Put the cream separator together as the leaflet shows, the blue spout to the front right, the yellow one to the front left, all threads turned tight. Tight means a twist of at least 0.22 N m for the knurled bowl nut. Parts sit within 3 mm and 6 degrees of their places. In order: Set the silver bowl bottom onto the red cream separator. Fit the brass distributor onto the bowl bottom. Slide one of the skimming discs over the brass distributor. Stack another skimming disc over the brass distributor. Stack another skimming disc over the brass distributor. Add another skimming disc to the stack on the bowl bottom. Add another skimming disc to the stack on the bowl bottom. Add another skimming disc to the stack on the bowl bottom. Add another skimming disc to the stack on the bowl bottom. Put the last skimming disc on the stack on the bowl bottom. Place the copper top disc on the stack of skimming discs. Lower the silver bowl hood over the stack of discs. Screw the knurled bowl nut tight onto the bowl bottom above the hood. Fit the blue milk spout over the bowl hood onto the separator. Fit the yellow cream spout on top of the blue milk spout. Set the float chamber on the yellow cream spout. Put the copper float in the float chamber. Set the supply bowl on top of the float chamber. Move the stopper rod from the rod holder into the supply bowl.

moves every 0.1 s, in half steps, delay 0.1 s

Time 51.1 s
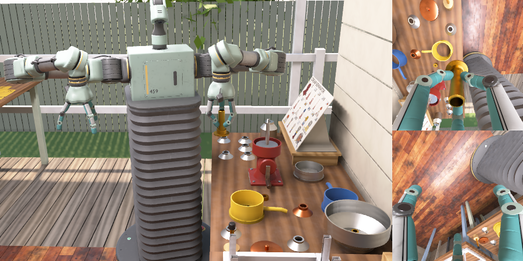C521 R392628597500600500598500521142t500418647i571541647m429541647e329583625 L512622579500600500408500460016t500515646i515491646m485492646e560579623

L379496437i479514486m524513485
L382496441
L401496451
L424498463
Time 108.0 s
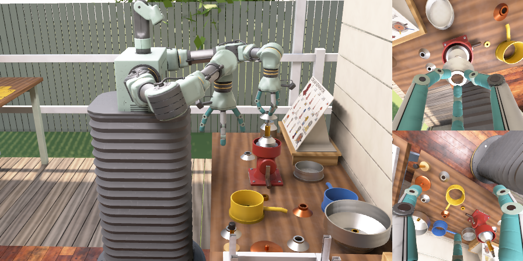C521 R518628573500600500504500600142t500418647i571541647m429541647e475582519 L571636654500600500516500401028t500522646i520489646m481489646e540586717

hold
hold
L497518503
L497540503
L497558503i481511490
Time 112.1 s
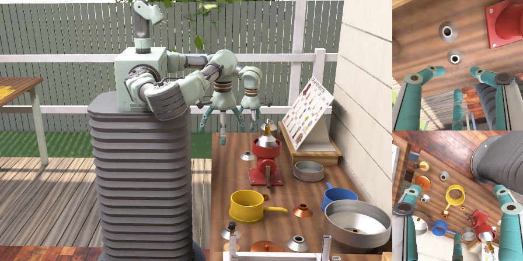C521 R518628574500600500504500600142t500418647i571541647m429541647e475582519 L559677708500600500516500401055t500536646i531482647m469482647e520613767

L495626513
L497608507
L498582504
L497548501
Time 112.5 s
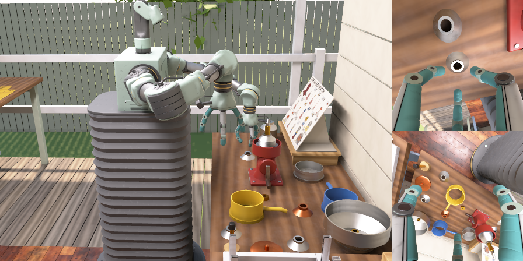C521 R518628574500600500504500600142t500418647i571541647m429541647e475582519 L558698710499600500517500401055t500536646i531482647m469482647e518624765

hold
hold
hold
hold
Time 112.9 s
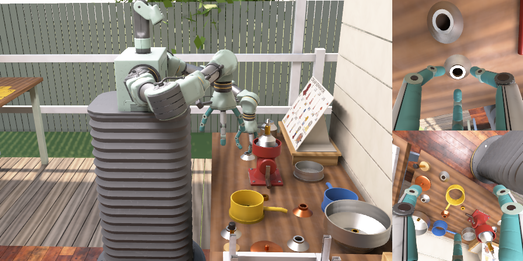C521 R518628574500600500504500600142t500418647i571541647m429541647e475582519 L558702710500600500516500401055t500536646i531482647m469482647e517626765

hold
hold
L500498500
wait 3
L500510500t500496500i496502500m504502500
L500524500i495503500
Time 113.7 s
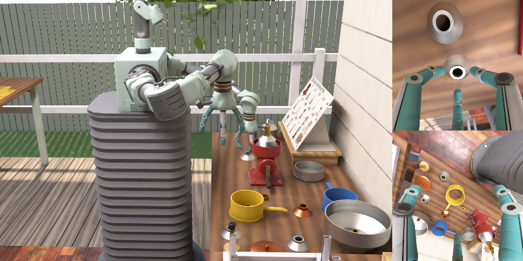C521 R518628574500600500504500600142t500418647i571541647m429541647e475582519 L559702710500600500517500401054t500535646i531482647m469482647e517626765

L497536501t500495500m504502500
L497534501t500496500i495503500m504502500
L497522501t500496500i495503500m504502500
Lt500496500i495503500m504502500
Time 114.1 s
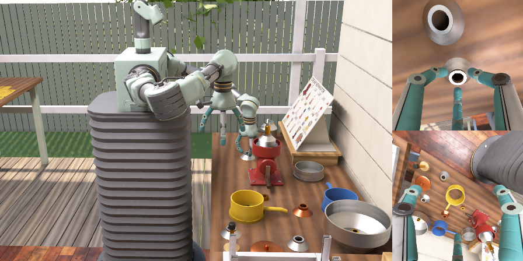C521 R518628574500600500504500600142t500418647i571541647m429541647e475582519 L559708710500600500517500401042t500529646i525486647m474485647e517629763

Lt500496500i495503500m504502500
Lt500496500i495503500m504503500
Lt500496500i495503500m504503500
Lt500496500i495503500m504503500
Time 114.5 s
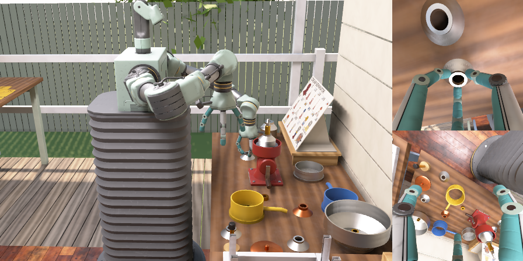C521 R518628574500600500504500600142t500418647i571541647m429541647e475582519 L559708710500600500517500401032t500525647i520489647m478488647e517629763

Lt500498499i496502498m504502498
L497500501t500495498i492504496m508504497
hold
hold
L497482501
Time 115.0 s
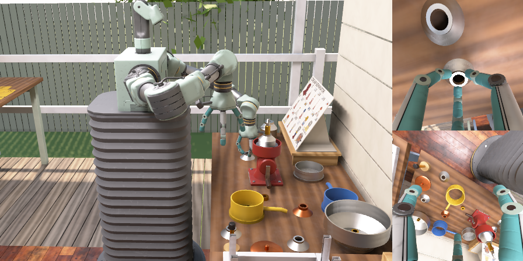C521 R518628574500600500504500600142t500418647i571541647m429541647e475582519 L559708710500600500517500401031t500525646i519490647m479488647e517629763

L500460500
L500424500t500495498i492504497m507504497
L501396498t500494498i491505496m508505497
L500376496t500493497i490505495m509505495
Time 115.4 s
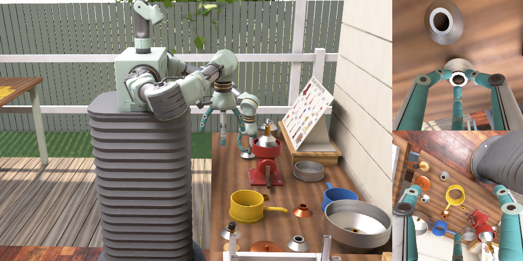C521 R518628574500600500504500600142t500418647i571541647m429541647e475582519 L559701710500600500516500401030t500524646i519490647m479488647e518624765

L499366491i489506495m510506495
L500364485t500492497i488506494m512506495
L502364479t500491497i487507494m512507495
L505366472t500490496i486508493m514508494
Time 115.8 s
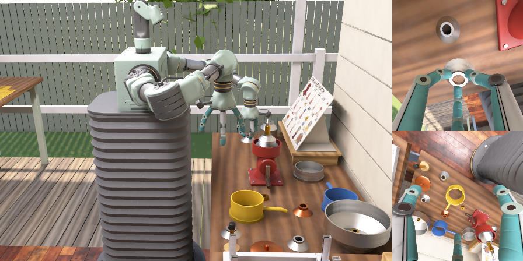C521 R518628574500600500504500600142t500418647i571541647m429541647e475582519 L559679708500600500517500401029t500524646i518490646m479488646e521611767

L506366466i485508492m515509493
L508370456t500489495i484509491m516509492
L510374446e536436452
Re504500502 L512382431t500487495i482509490m517510491e540438437
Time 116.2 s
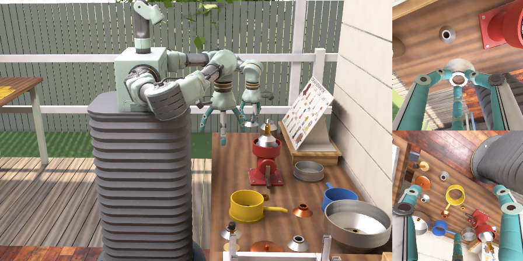C521 R518628574500600500504500600142t500418647i571541647m429541647e475582519 L561657702500600500517500401028t500523646i518490646m480488646e526598762

L515392419i481510489m518511490
L519408404
L521422394
L524440382
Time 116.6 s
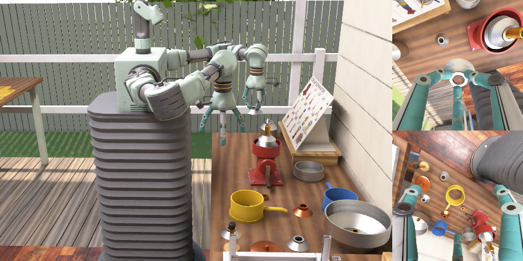C521 R518628574500600500504500600142t500418647i571541647m429541647e475582519 L564639687500600500517500401028t500523646i518491646m480488646e533588747

L524458378
L527476375
L526492378
L521508400
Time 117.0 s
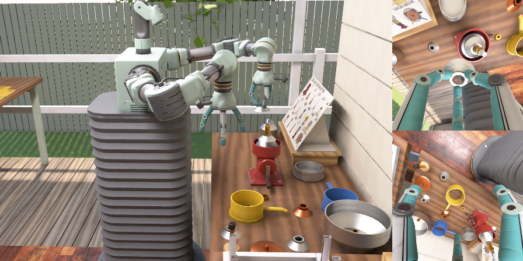C521 R518628573500600500504500600142t500418647i571541647m429541647e475582519 L569633666499600500517500401028t500523646i518491646m480488646e539583726

L513518429
L505516463t500487494i481509490
L501508487
hold
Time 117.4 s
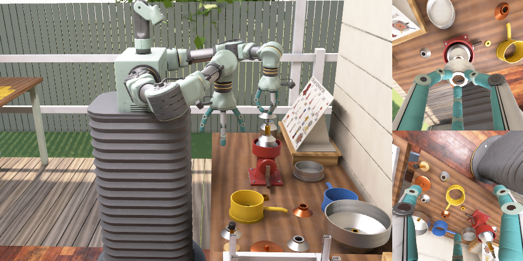C521 R518628573500600500504500600142t500418647i571541647m429541647e475582520 L571636654500600500517501401028t500523646i518491646m480488646e540584717

hold
hold
L497498501
hold
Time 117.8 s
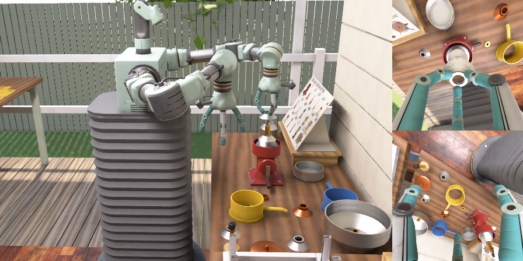C521 R518628574500600500504500600142t500418647i571541647m429541647e475582519 L571636654500600500517500401028t500523646i518490646m480488646e540584717

hold
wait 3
L497498503
L496498505
hold
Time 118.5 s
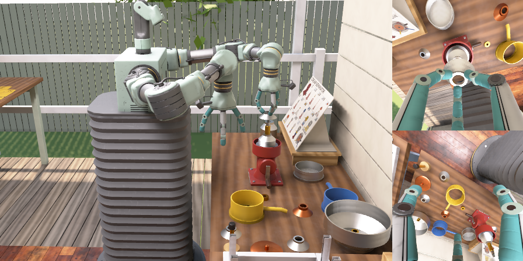C521 R518628573500600500504500600142t500418647i571541647m429541647e475582519 L571636654500600500517500401028t500523646i518490646m480488646e540585717

hold
hold
L498516504e503520493
L500536504e503536497
L500554504
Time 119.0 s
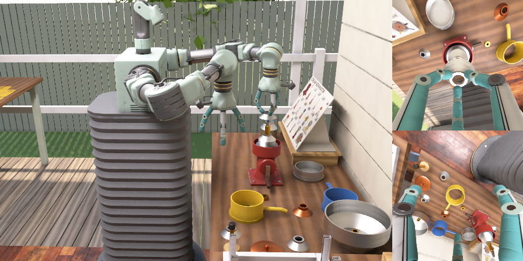C521 R518628573500600500504500600142t500418647i571541647m429541647e475582519 L571637654500600500517500401028t500523646i518490646m480488646e540587717

L501556503
L498550504t500487495i480508490m518512490
L497544503
L497538503
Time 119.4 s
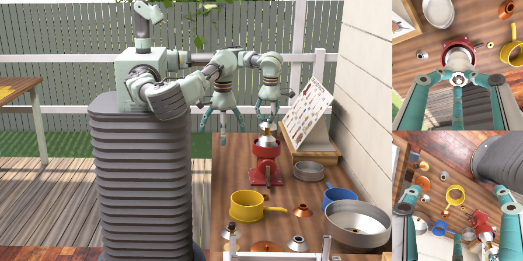C521 R518628573500600500504500600142t500418647i571541647m429541647e475582519 L572647654500600500517500401028t500523646i518490646m480488646e540593718

L497540501
L499548502
L498554504
L498540504
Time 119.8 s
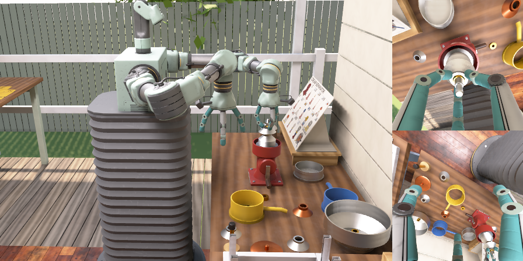C521 R518628573500600500504500600142t500418647i571541647m429541647e475582519 L572655654500600500517500401028t500523646i517490646m479489646e540599718

L497520503
hold
hold
Lt500490496i486507493m514508493
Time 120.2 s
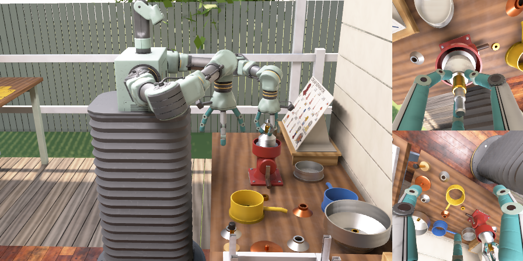C521 R518628573500600500504500600142t500418647i571541647m429541647e475582519 L572659654500600500517500401028t500523646i517490646m479489646e540601718

L497496503t500496499i495502498m505503498
Lt500501500i501500500m499500500
L497490503t500502500i502499500m498499500
L497470503t500503500i503498500m497498500
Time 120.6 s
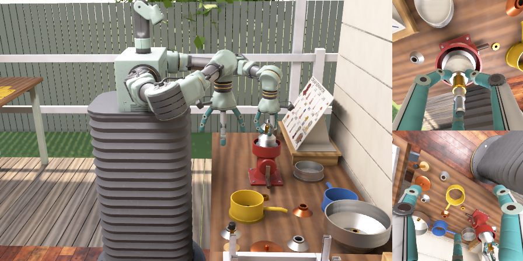C521 R518628573500600500504500600142t500418647i571541647m429541647e475582519 L572659654500600500517500401032t500526647i519490646m478489646e540600718

L499446502t500504500i503498500m497498500
L499416502t500511500i511493500m492495500
L498400506t500508500m493495500e501438492
L502404520500502500500e497440507
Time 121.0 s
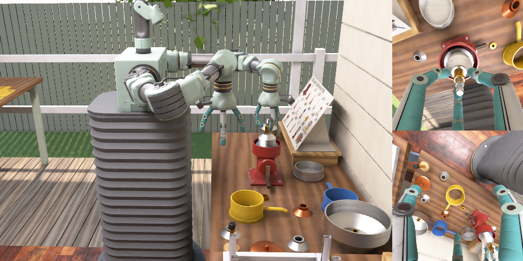C521 R518628573500600500504500600142t500418647i571541647m429541647e475582519 L572647655500600500517500401049t500534647i527485646m471485646e540593718

L507424544500506500500i504497500e495452528
L516450581500508500500t500501500e494472554
L522474607500510500500e488480580
L525498626500512500500m500499500e486498590
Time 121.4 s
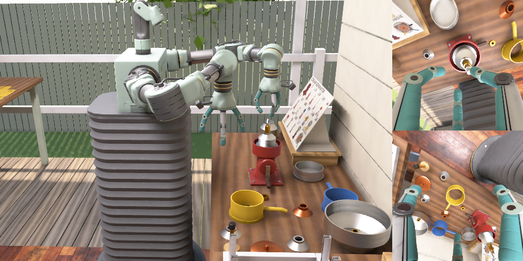C521 R518627573500600500504500600142t500418647i571541647m429541647e475582520 L574637665500600500513500401055t500536647i531482646m469483646e539586726

L526518628500512500500
L525534624500512500500
L525552615500512500500
L521574603500512500500
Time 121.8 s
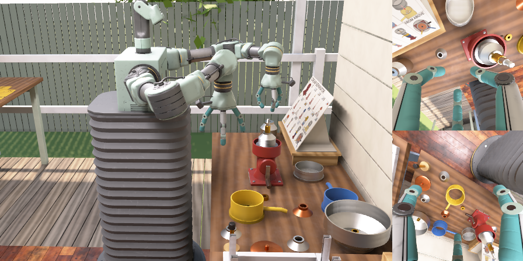C521 R518628574500600500504500600142t500418647i571541647m429541647e475582519 L579642686500600500506500400055t500536647i531482646m469482646e535588742

L517590592500512500500
L515602578500512500500
L513612566500512500500
L510618552500512500500
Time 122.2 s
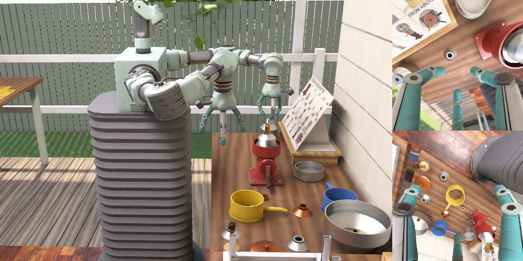C521 R518628574500600500504500600142t500418647i571541647m429541647e475582519 L582659700500600500498500400055t500536647i531482646m469482646e532598750

L506622542501512498500
L502626531501512498500e489580500
L501628524501512498500e491582490
L502628516500512500500e492582479
